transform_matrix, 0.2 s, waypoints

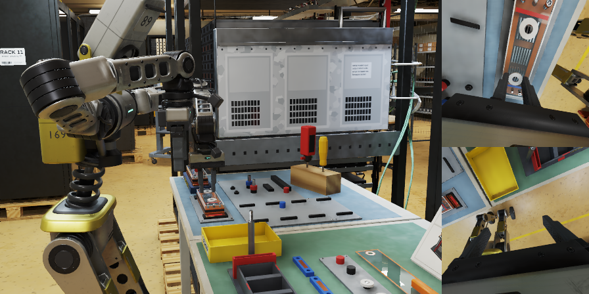R 273 -297 230, 0 0 -100, 0 -100 0, 110. L 327 122 46, 0 0 -100, -99 -15 0, 28. Base. Camera 339 -1243 424, 3 98 -17, 100 -3 -2
right matrix: 1.000 -0.002 0.001 0.273 -0.002 -1.000 0.000 -0.297 0.001 0.000 -1.000 0.230; gripper: 0.110
left matrix: 0.154 -0.988 0.004 0.327 -0.988 -0.154 0.000 0.122 0.000 -0.004 -1.000 0.046; gripper: 0.028
base: 0.000 0.000 0.000

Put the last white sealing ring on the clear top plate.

left gripper: 0.038
